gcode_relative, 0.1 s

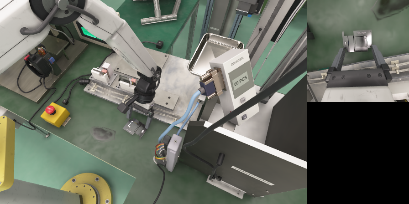R 473 80 776, -38 -33 -86, -65 76 -1, 68. Camera 458 -221 1405, 12 48 -87, 95 -32 -5

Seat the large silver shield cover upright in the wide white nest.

G91 G1 X1.4 Y-0.3 Z-1.0
